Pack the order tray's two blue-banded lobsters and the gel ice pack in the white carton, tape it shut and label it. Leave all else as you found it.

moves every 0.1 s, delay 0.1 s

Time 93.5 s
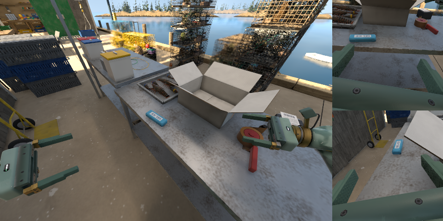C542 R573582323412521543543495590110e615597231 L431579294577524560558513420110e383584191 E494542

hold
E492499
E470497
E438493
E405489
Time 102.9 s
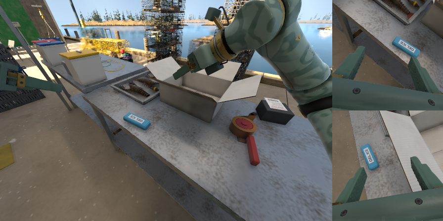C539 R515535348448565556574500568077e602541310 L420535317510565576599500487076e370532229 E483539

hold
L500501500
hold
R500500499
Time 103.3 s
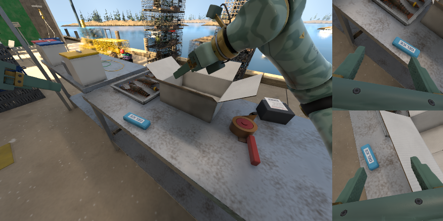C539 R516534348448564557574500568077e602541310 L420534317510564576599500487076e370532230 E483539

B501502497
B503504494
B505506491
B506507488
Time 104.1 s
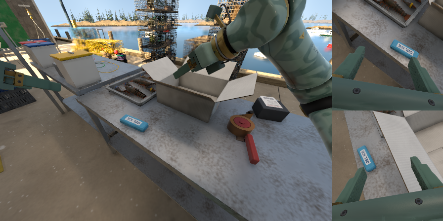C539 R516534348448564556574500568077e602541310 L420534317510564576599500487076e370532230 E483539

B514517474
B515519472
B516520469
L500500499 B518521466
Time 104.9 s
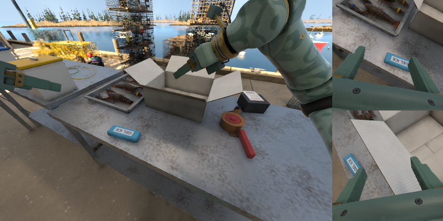C539 R516534348448564556574500568077e602541310 L420534317510564576599500487076e370532230 E483539

B523527457
B523527456
B524528455
B524529455
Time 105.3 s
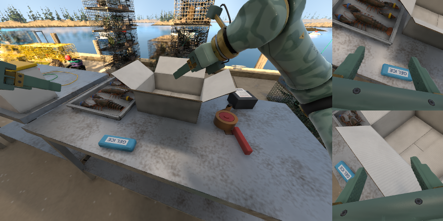C539 R516534348448564556574500568077e602541310 L420534317510564576599500487076e370532230 E483539

B524529455
B525529454
B526529453
B525529454
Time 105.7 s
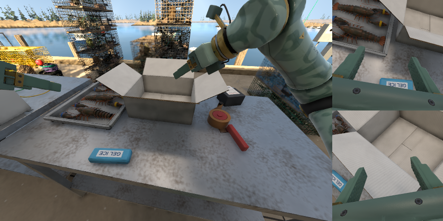C539 R516534348448564556574500568077e602541309 L420534317510564576599500487076e369532233 E483539

B524529455
B524529454
B524528455
B524527456
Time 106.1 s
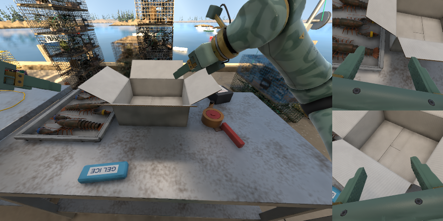C539 R516534348448564556574500568077e602541310 L420534317510564576599500487076e370532230 E483539

B523527457
B522527458
B521525460
B520524462
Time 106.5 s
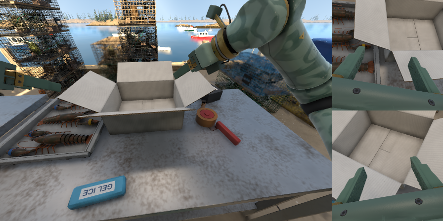C539 R516534348448564556574500568077e602541309 L420534317510564576599500487076e369532233 E483539

B519523464
B518522466
B517520469
B516519470
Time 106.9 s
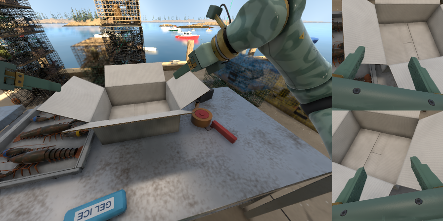C539 R516534348448564556574500568077e602541310 L420534317510564576599500487076e370532230 E483539

B515517473
B513516475
B511514478
B510512481
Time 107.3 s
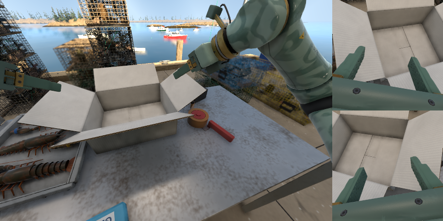C539 R516534348448564556574500568077e602541310 L420534317510564576599500487076e370532230 E483539

B508510485
B507508487
B505506490
B503504493
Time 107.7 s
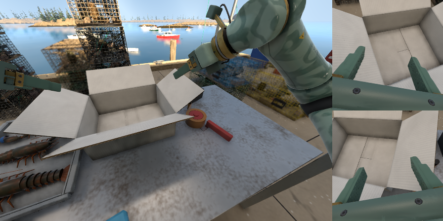C539 R516534348448564556574500568077e602541310 L420534317510564576599500487076e370532230 E483539

B502502497
hold
hold
hold
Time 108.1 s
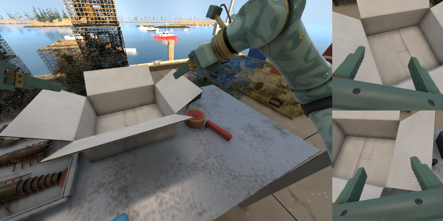C539 R516534348448564556574500568077e602541310 L420534317510564576599500487076e370532230 E483539

hold
E508499
E530499
E563498
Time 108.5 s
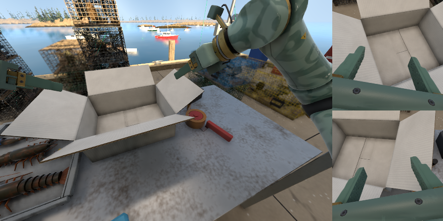C539 R516534348449564557574500567077e603541309 L421534318510564576599500487076e370532231 E483539

E596498
E619497
E627497
E618497
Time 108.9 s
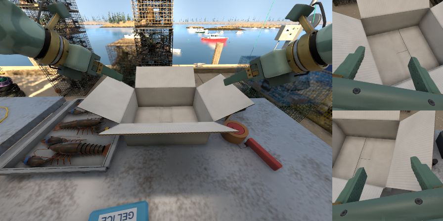C538 R562535331476564573595500531077e625541261 L463535343540564565585500448076e381533283 E507538

E594498
E559498
hold
hold
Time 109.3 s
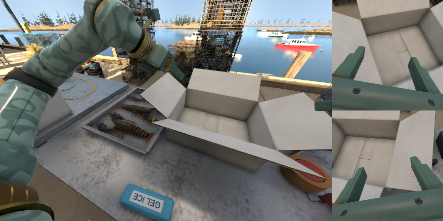C538 R595535300505564576600500493077e628542211 L508535348562564545559500419076e410533324 E529538

hold
hold
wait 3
Re501491493
Re501480486
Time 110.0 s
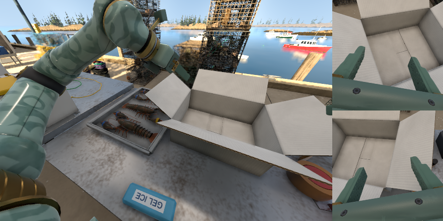C538 R597535298507564576600500491077e627542209 L510535348563564544557500418076e412533326 E531538

Re500476484
Re499476484
Re498477485
R500500499e497479487
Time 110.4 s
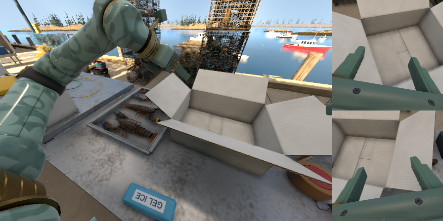C538 R597535298507564576600500491077e627532202 L510535348563564544557500418076e412533326 E531538

Re497479488
Re495478488 Le500500500
Re494478489
Re493478490
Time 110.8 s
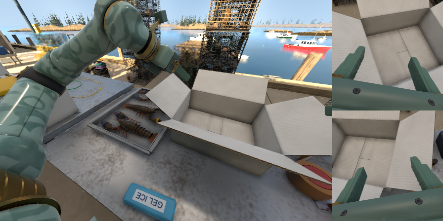C538 R597535298507564576600500491077e626523197 L510535348563564544557500418076e412533326 E531538

Re492477490
R500499498e491477491
R501500498499500499500e491479492
Re489477492
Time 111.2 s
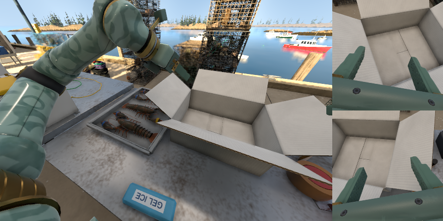C538 R597535298506564577600501491077e623513192 L510535348563564544557500418076e412533326 E531538

Re487475492
Re487477493
R500499499
hold
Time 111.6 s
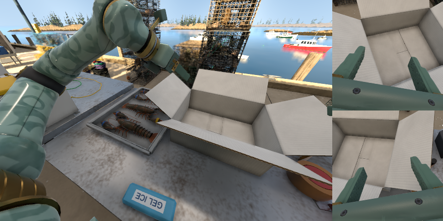C538 R597535298507564576600500491077e617503189 L510535348563564544557500418076e412533326 E531538

hold
hold
hold
R472502494499492499500e503505504
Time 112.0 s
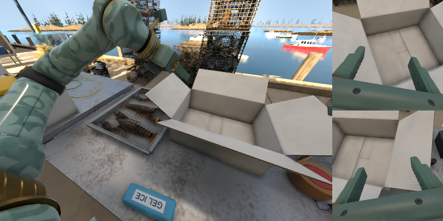C538 R597534298507564576600500491077e617502189 L510534348563564544557500418076e412533326 E531538

R444505490497484499500e507510511
R433506488497481498500e508512520
R433506487497480498500e507512526
R433507487496480498500e504507531
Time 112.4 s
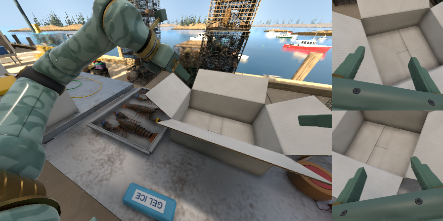C538 R575537294492567574599497513077e619506193 L510535348563564544557500418076e412533326 E531538

R433507487496480499500e497497532
R433506486497479499500e490489531
R433506485497479499500e486485532
R434507486496480498500
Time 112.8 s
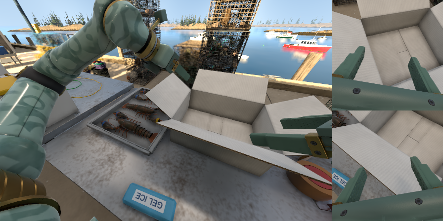C538 R550539289476571566592495538077e618504206 L510535348563564544557500418076e412533326 E531538

R435508486496480498500
R437516485496479499500
R442526485496478499500
R452539487496478499500
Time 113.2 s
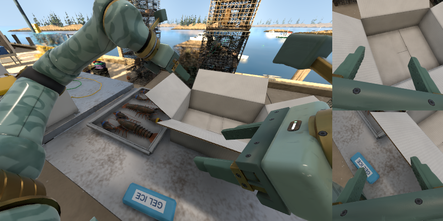C538 R519546282459576550574495567077e608498224 L510535348563564544557500418076e412533326 E531538

R460548489497479499503e481516544
R466555489497479499500e481521542
R469557489497480498500
R471557490497480498500
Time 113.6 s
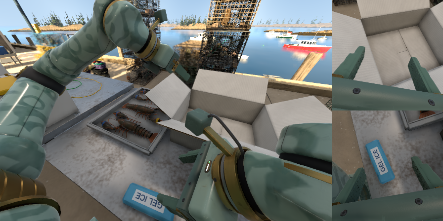C538 R502567278449580532550497587080e599504243 L510535348563564544557500418076e412533326 E531538

R474553491497481499500
R484533493498489499500
hold
R499501499500499500500
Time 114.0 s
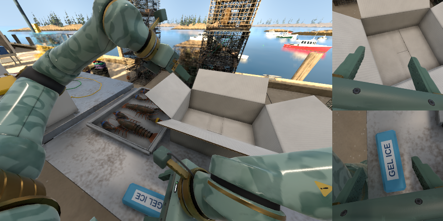C538 R494585275446582518531500595080e591516257 L510535348563564544557500418076e412533326 E531538

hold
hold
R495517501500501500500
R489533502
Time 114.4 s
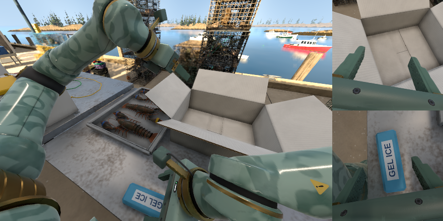C538 R493585275445582517530500595080e591516257 L510535348563564544557500418076e412533326 E531538

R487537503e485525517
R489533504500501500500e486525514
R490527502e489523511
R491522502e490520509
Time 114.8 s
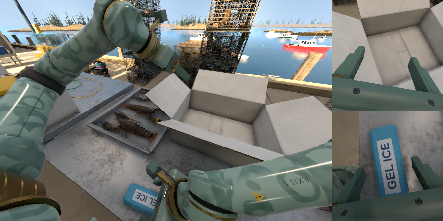C538 R488602277446582518531500595080e584527264 L510535348563564544557500418076e412533326 E531538

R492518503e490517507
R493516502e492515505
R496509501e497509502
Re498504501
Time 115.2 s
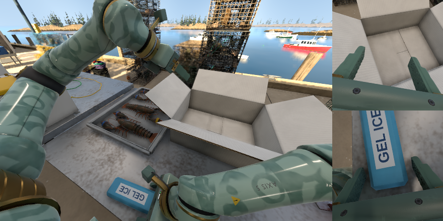C538 R485609279446582518532500595080e580535268 L510535348563564544557500418076e412533326 E531538

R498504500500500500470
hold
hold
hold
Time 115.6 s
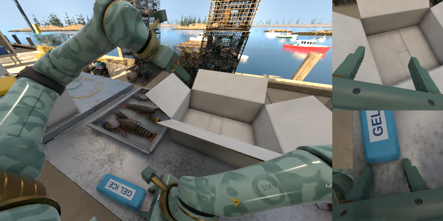C538 R485609279446582519532500595050e580535268 L510535348563564544557500418076e412533327 E531538

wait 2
R499499499500500500516
R499493497500500500531
R499487496
R500486495
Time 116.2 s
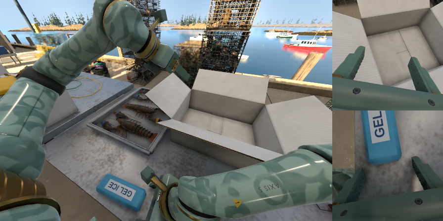C538 R485608278446582518531500595081e581534267 L510535348563564544557500418076e412533326 E531538

R501491497
hold
hold
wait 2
R502500501 B498502498
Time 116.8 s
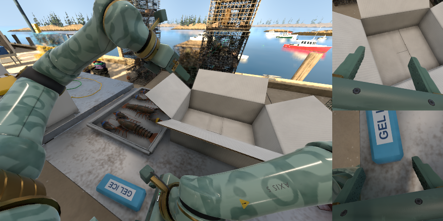C538 R485604277446582518532500595081e581532267 L510535348563564544557500418076e412533326 E531538

R504500502 B495504497
R506499502500499500500 B493506495
R507499503 B492508494
R508500504500499500500e503493497 B491509493
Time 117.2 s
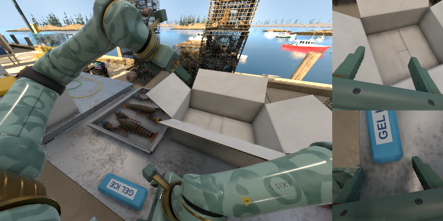C538 R486604277445582518531500595081e582531265 L510535348563564544557500418076e412533326 E531538

R508500504500498500500e505492496 B490509493
R508500504500498500500 B490509493
R508500504 B490509493
R507500504500499500500 B491508494
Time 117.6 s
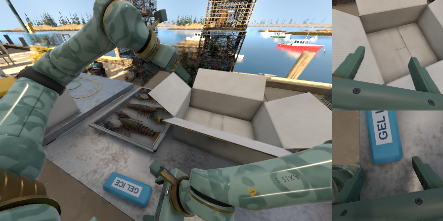C538 R490604280445582517529500596081e585529264 L510535348563564544557500418076e412533326 E531538

R506499503 B493506495
R504499502 B496504496
hold
R501500500
